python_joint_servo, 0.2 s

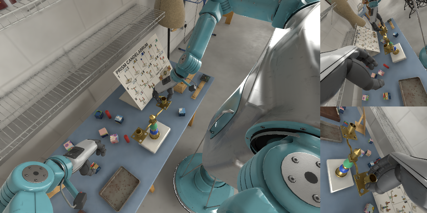R joints 85 28 -123 115 25 -47 83, 385 -46 253, -1 0 -100, 80 60 -1, 20, tips 14 29 125, 24 64 126, 6 65 125. L joints 88 77 -101 101 119 -53 -61, 401 339 363, 0 0 -100, -33 94 0, 40, tips 15 -19 124, 24 -74 126, 6 -74 125. Torso joints 498. Base. Camera 145 347 875, 31 -46 -83, -85 -52 -3
right.servo_j([1.491, 0.482, -2.147, 1.999, 0.440, -0.828, 1.457])
right.gripper.move(0.020)
right.move_thumb(0.014, 0.029, 0.125)
right.move_index(0.024, 0.064, 0.126)
right.move_middle(0.006, 0.065, 0.125)
left.servo_j([1.531, 1.345, -1.761, 1.761, 2.078, -0.932, -1.058])
left.gripper.move(0.040)
left.move_thumb(0.015, -0.019, 0.124)
left.move_index(0.024, -0.074, 0.126)
left.move_middle(0.006, -0.074, 0.125)
torso.move(0.498)
base.move(0.000, 0.000, 0.000)

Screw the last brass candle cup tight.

right.servo_j([1.370, 0.401, -2.022, 2.014, 0.447, -1.267, 1.786])
right.gripper.move(0.005)
right.move_thumb(0.017, 0.041, 0.122)
right.move_index(0.023, 0.058, 0.124)
right.move_middle(0.006, 0.060, 0.123)
left.servo_j([1.533, 1.345, -1.760, 1.762, 2.077, -0.935, -1.056])
left.move_thumb(0.015, -0.020, 0.124)
left.move_middle(0.006, -0.073, 0.125)
torso.move(0.497)
